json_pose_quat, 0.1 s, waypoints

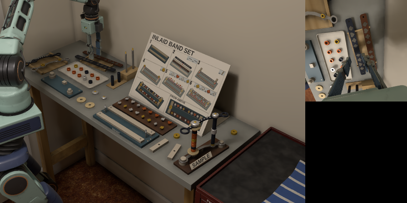R 538 347 79, 0 0 -100, 94 35 0, 40. Base. Camera -276 -1412 1093, 45 69 -56, 84 -55 0
{"arm": {"position": [0.538, 0.347, 0.079], "rotation": [0.001, 0.568, 0.823, -0.002], "gripper": 0.040}, "base": [0.000, 0.000, 0.000]}

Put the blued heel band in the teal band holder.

{"arm": {"position": [0.539, 0.356, 0.061], "rotation": [0.004, 0.574, 0.819, 0.004]}}
